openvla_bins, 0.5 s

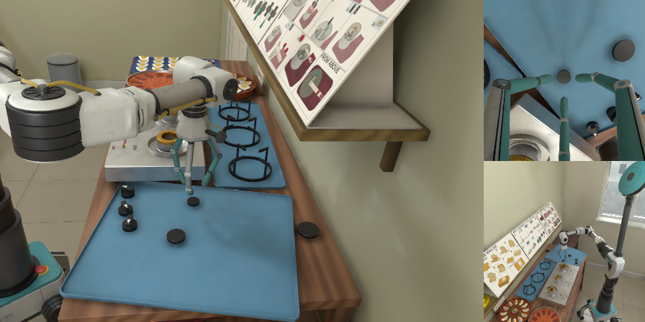R -126 61 1014, -8 85 53, -91 16 -39, 46, tips 0 -29 199, 25 14 199, -25 14 199. Base. Camera 665, 8 -85 -53

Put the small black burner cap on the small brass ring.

127 151 143 128 128 128 67 128 128 128 128 128 128 128 128 128 128 128 128
